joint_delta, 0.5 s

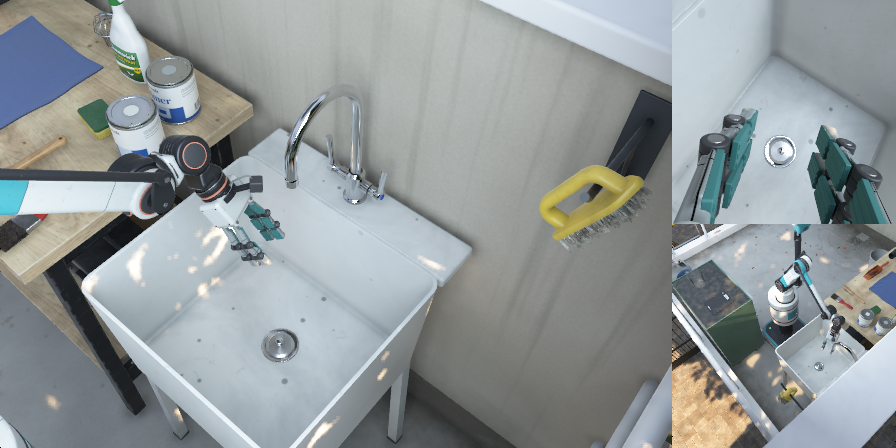R joints 0 32 131 -31 79 73, 690 -120 911, 19 -50 -85, -93 -36 0, 56. Torso joints 20. Camera 184 -742 1993, 47 40 -79, 65 -76 0

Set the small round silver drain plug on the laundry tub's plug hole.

R500497499499499500500
